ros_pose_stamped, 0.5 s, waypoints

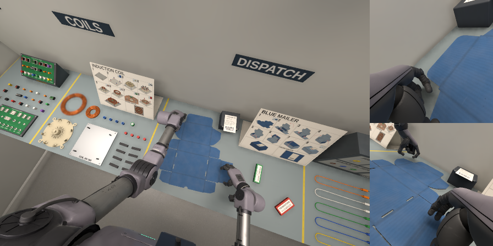R 291 -200 903, -6 27 -96, 95 32 3, 63, tips 15 8 124, 24 86 125, 5 85 125, -14 86 122, -36 86 109. L 542 151 883, -12 -4 -99, -95 29 11, 29, tips 15 -16 108, 24 -77 109, 5 -44 75, -11 -40 66, -27 -38 60. Base. Camera 214 16 1788, 35 10 -93, 28 -96 0
right_pose: {position: {x: 0.2906, y: -0.1999, z: 0.9028}, orientation: {x: -0.574, y: -0.806, z: -0.095, w: 0.106}}
right_gripper: {position: 0.0629}
right_thumb: {thumb_x: 0.0151, thumb_y: 0.0077, thumb_z: 0.1244}
right_index: {index_x: 0.0240, index_y: 0.0858, index_z: 0.1251}
right_middle: {middle_x: 0.0050, middle_y: 0.0854, middle_z: 0.1248}
right_ring: {ring_x: -0.0143, ring_y: 0.0859, ring_z: 0.1217}
right_little: {little_x: -0.0363, little_y: 0.0864, little_z: 0.1094}
left_pose: {position: {x: 0.5419, y: 0.1514, z: 0.8827}, orientation: {x: 0.594, y: -0.802, z: -0.021, w: 0.062}}
left_gripper: {position: 0.0294}
left_thumb: {thumb_x: 0.0150, thumb_y: -0.0158, thumb_z: 0.1080}
left_index: {index_x: 0.0237, index_y: -0.0769, index_z: 0.1092}
left_middle: {middle_x: 0.0050, middle_y: -0.0436, middle_z: 0.0745}
left_ring: {ring_x: -0.0113, ring_y: -0.0402, ring_z: 0.0663}
left_little: {little_x: -0.0270, little_y: -0.0375, little_z: 0.0597}
base: {forward: 0.0000, left: 0.0000, turn_left: 0.000}

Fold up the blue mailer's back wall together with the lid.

right_pose: {position: {x: 0.3047, y: -0.2071, z: 0.8860}, orientation: {x: -0.569, y: -0.810, z: -0.094, w: 0.106}}
right_gripper: {position: 0.0631}
right_thumb: {thumb_x: 0.0154, thumb_y: 0.0082, thumb_z: 0.1245}
right_index: {index_x: 0.0238, index_y: 0.0860, index_z: 0.1251}
right_middle: {middle_x: 0.0050, middle_y: 0.0856, middle_z: 0.1248}
right_ring: {ring_x: -0.0147, ring_y: 0.0854, ring_z: 0.1217}
right_little: {little_x: -0.0362, little_y: 0.0866, little_z: 0.1094}
left_pose: {position: {x: 0.5513, y: 0.1485, z: 0.8778}, orientation: {x: 0.601, y: -0.797, z: -0.021, w: 0.062}}
left_gripper: {position: 0.0293}
left_thumb: {thumb_x: 0.0149, thumb_y: -0.0157, thumb_z: 0.1078}
left_index: {index_x: 0.0241, index_y: -0.0773, index_z: 0.1093}
left_middle: {middle_x: 0.0050, middle_y: -0.0436, middle_z: 0.0746}
left_ring: {ring_x: -0.0113, ring_y: -0.0401, ring_z: 0.0667}
left_little: {little_x: -0.0270, little_y: -0.0375, little_z: 0.0602}
base: {forward: -0.0001, left: 0.0001, turn_left: 0.000}
